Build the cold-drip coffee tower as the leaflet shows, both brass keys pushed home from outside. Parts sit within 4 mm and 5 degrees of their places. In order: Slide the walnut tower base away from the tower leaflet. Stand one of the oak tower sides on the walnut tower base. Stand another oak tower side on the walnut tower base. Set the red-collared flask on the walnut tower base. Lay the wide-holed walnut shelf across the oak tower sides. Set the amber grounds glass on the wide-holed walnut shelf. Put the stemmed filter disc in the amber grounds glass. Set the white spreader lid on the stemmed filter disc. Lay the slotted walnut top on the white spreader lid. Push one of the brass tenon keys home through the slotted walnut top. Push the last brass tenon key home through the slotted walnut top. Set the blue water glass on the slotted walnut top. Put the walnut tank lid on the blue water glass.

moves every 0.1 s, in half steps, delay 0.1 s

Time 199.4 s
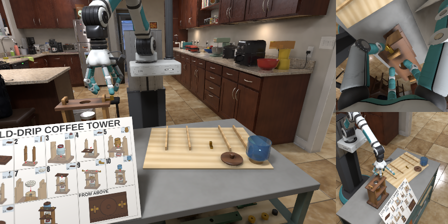C522 R437547433500600500402500482062t500461646i613463629m523532646r477531647l387463629e454444526

hold
R499514502
R499530502
R499536502
R499530502
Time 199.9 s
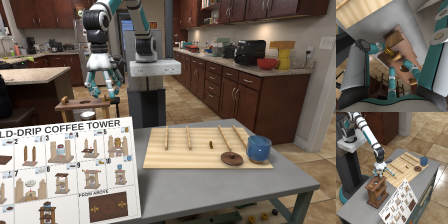C522 R437552433500600500402500482062t500461646i613463629m523532646r477531647l387463629e453445524

R499518504
hold
hold
hold
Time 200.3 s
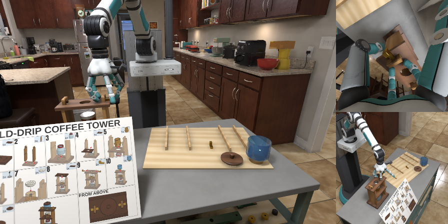C522 R437555434500600500402500482062t500461646i613463629m523532646r477531647l387463629e453446523

Rt500501500m500499500r501499500
R499498502t500505500m497496500r503496500
Rt500508500m495493500r505493500
R499498502t500510500m494492500r506491500
Rt500511500m494491500r507491500
Rt500511500m493491500r507491500
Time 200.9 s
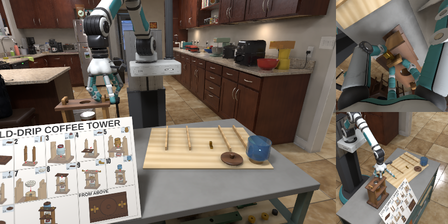C522 R437555433500600500402500482047t500468647i613463629m519526646r482525647l387463629e453446523

Rt500506500m496495500r501498500
Rt500503497i498501502m498498497r502497497l501501501
Rt500509493i495502504m495493494r506492493l504502504
Rt500516489i494502505m491487491r510486490l506502506
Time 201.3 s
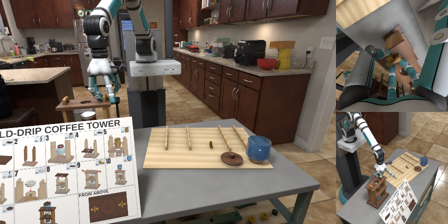C522 R437555433500600500402500482030t500478646i613464629m513519646r486519646l387463629e453446523

Rt500516490i494502505m492488492r509487492l506502505
Rt500517490i494502505m493487493r509486492l506502505
Ri494502505l506502505
R499496502i494502504l506502505
